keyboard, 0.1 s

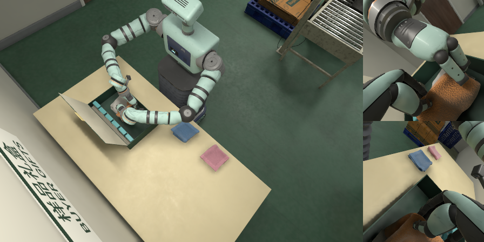R -216 1131 607, -13 98 12, 72 18 -68, 5, tips 13 30 104, 18 47 104, 3 48 104. L -269 1132 552, -13 98 12, 71 18 -68, 4, tips 12 -33 103, 14 -50 105, 3 -50 105. Base. Camera 1257, 7 91 41, 100 -7 0

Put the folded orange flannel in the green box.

R> d4 f3 s3 x5 L> d4 f3 s4 k1 x4
